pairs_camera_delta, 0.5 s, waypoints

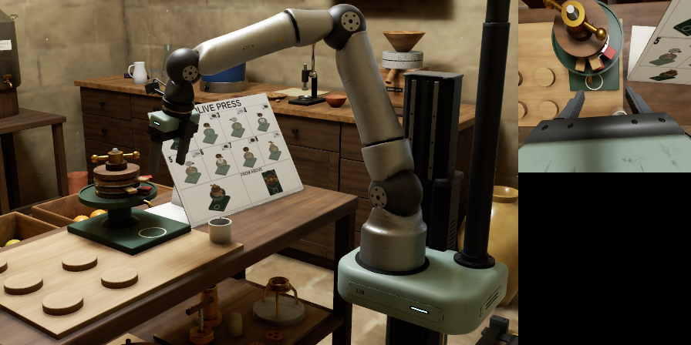R -203 -21 1389, -22 88 42, 58 -23 78, 76. Base. Camera 548, -1 -96 -28

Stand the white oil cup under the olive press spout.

position x=+133 y=+101 z=-19 rotation rx=+12.1 ry=-1.5 rz=+16.1 | base forward=+0 left=+0 turn_left=+0.0
